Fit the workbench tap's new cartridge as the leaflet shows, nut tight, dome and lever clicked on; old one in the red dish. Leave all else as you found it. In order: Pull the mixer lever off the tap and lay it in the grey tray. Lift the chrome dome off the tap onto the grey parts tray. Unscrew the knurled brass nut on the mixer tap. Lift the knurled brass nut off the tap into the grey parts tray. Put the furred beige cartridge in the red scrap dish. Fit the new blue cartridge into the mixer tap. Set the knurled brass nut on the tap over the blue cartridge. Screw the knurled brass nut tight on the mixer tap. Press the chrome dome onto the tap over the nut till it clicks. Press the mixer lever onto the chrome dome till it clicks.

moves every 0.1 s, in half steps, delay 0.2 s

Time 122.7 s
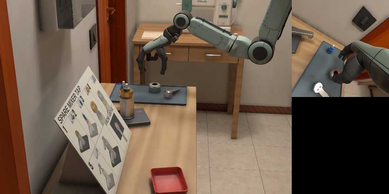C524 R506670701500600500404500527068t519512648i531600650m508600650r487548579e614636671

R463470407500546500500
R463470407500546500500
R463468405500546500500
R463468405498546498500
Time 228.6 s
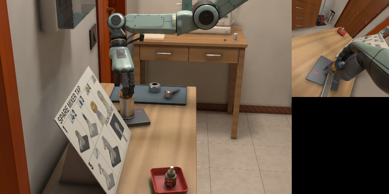C524 R481666637500600500518500402043t519525649i531586650m508587649r487548579e556599665

R500500498500556500500r500500497
R500500498500564500500m500494499r500500497
R502500498500570502500r500501497
R502500498500570502500r500501497
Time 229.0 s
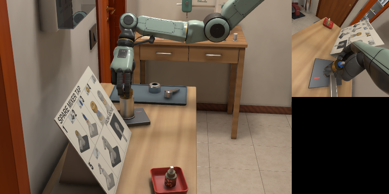C524 R481666637501600500475500403041t519526649i531586650m508586649r487548574e567612666

R500500498500570500500
R500500498500570500500r500501497
R500500498500568502500
R500500498502566502500
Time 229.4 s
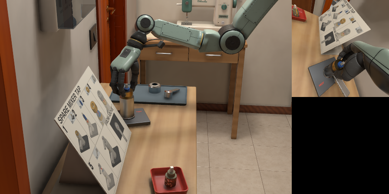C524 R481666637501600500428500430041t519526649i531586650m508586649r487549571e582623664

R500500498502566500500r500501498
R500500498500564500500
R500500498500564500500
R500500498502564500500
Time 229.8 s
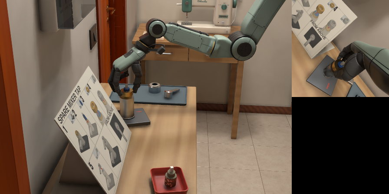C524 R481666637500600499403500475041t519526649i531586650m508586649r487551568e591628659

R500500498502564500500
R500500498502564500500
R500500498502566498500
R498498498502568498500
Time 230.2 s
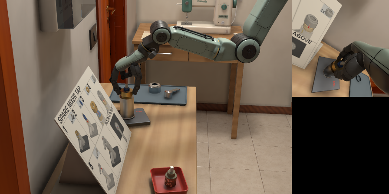C524 R481667637500600499403500524041t519526649i531586650m508586649r487551567e594629655

R498500500502568498500
R498500500502572498500
R498498500502576498500
R498498500502576498500
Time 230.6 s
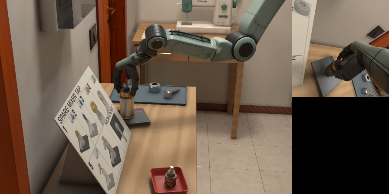C524 R481667637500600499428500569041t519526649i531586650m508586649r487551567e588625648

R498498500502572498500
R500498500500568498500
R500498500500558498500
R500498500500544498500
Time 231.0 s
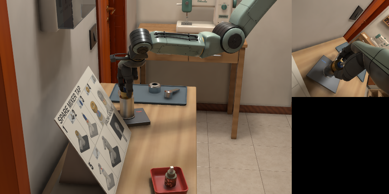C524 R481667637499600500470500595041t519526649i531586650m508586649r487551567e575615640

R500498500500524498500
R500498500500508498500
hold
hold
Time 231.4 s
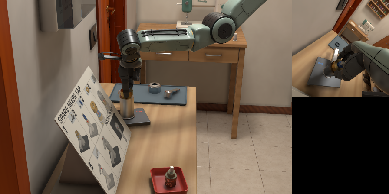C524 R481667636500600500503500600041t519526649i531586650m508586649r487551567e565604636

R500500502500494500500t502509498i499495499m500496499
R500500502500488500500t500502500i500499500m500499500
R500500500500488500500t499500500i500501500m500501500
R500500500500484500500t499500500
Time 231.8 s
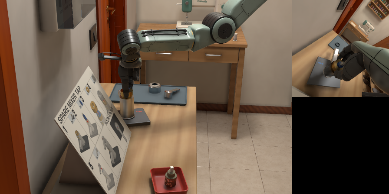C524 R481667637500600500501500600041t520525649i531586650m508586649r487551567e565604636

R500500500500464500500t499500500i500501500m500502500
R500502500500446500500t500499500i500501500
R502500500500436502500t500497500i500504500m500504500
R502500502500428502500t500496500i500503500
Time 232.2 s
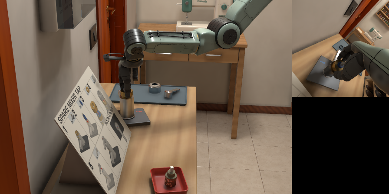C524 R481667636501600500479500598045t519524649i531587650m508588650r487551567e570610638

R502500502500424500500t500497500m500502500r500499502
R500500500500424500500t500499500r500498506
R500502500500428502500r500499507
R502502500498430502500t500501500r500499507
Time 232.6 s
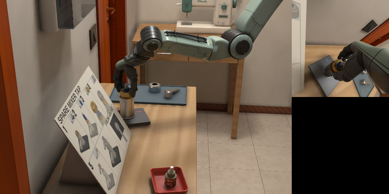C524 R481666637501600501430500572051t519520649i531591650m508591650r487550568e583622645

R502500500498432502500r500499506
R500500500498434502500r500499505
R500502502498436500500
R498500502498436500500
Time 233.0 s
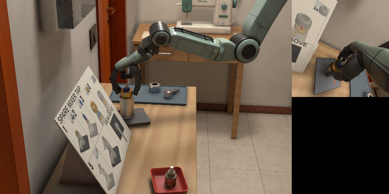C524 R481666636500600501403500526051t519521649i531591650m508591650r487549577e592628652

R500502500498438500500
R500500500498438500500
R500500500498436500500
R500500500498436500500
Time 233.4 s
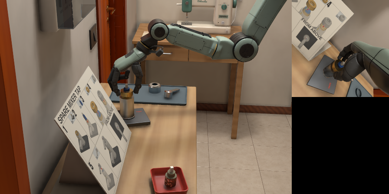C524 R481667637500600501403500477050t519521649i531591650m508591650r487548579e593629658

R500500502498434500500
R500500502498432498500
R498500500498432498500
R498500500498430498500
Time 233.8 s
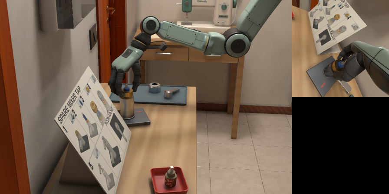C524 R481667637499600501426500433050t519521649i531591650m508591650r487548579e586626662

R500500500498428498500
R500498500498430498500
R500498500498438498500
R502498500498448498500
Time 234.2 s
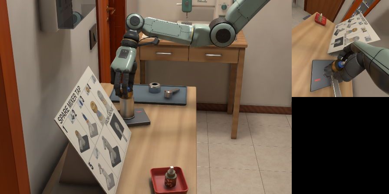C524 R481667637499600500472500404050t519521649i531591650m508591650r487548579e573617665

R502498500500452498500
R500498500500454498500
R498498498500458498500
R500498498500464500500
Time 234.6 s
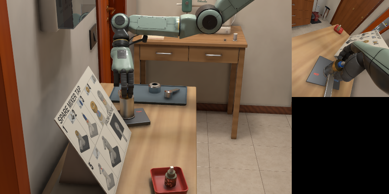C524 R481667637499600500508500400050t519521649i531591650m508591650r487548579e559604665

R502498500500478500500
hold
hold
hold
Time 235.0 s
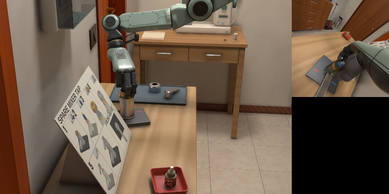C524 R481667636500600499534500406050t519521649i531591650m508591650r487548579e550591664

Rt500502500i500498500m500499500
R498500500500502500500t500505500i500495500m500496500
R500500500500504500500t500509500i500492500m500492500
R500500500500508500500t500502500i500490500m500490500
R500500500500522500500t501506499i499497500m500499500
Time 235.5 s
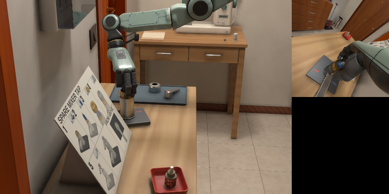C524 R481667637500600500533500406047t519523649i531589650m508590650r487548579e549590664

R500500500500534500500t502521495i498492498m500494497r500500498
R500500502500540500500t504535490i497486496m499488495r500500496
R500500500500542500500t504538488i498483495m499485494
R500500498500544500500t504538488i498480494m500483494r500500496
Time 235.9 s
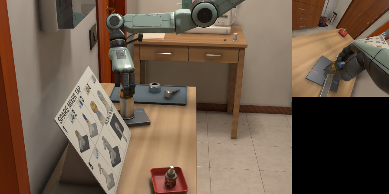C524 R481667636500600500518500402042t519524649i531585650m508586650r487548579e555599665

R500498498500552502500r500500497
R500498498500562502500r500500497
R502498500500568500500i497481495r500501497
R502498500500570500500
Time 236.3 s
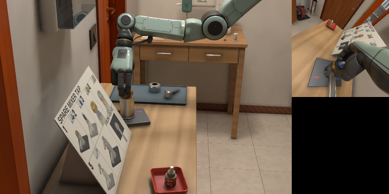C524 R481667637501600500488500401040t519526649i531585650m508585649r487549574e567611666

R500500500500570502500t505538488r500501497
R500498498502568502500
R500498498502566500500r500501497
R500500500500566500500
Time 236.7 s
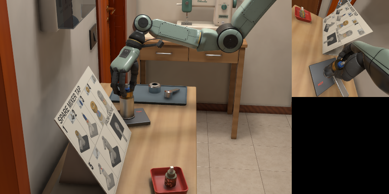C524 R481667637500600499435500424040t519526649i531585650m508585649r487550571e582623664

R500498500500564500500
R500498498502564500500r500501499
R500498498502564500500
R500498498502564500500
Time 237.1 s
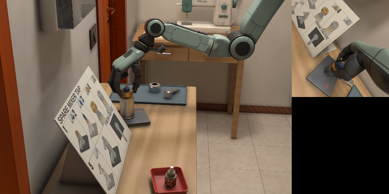C524 R481667637500600499406500466040t519526649i531585650m508585649r487551568e591628660

R500498498502562500500
R500498500502558500500
R500498500502550500500
R500498500502538498500
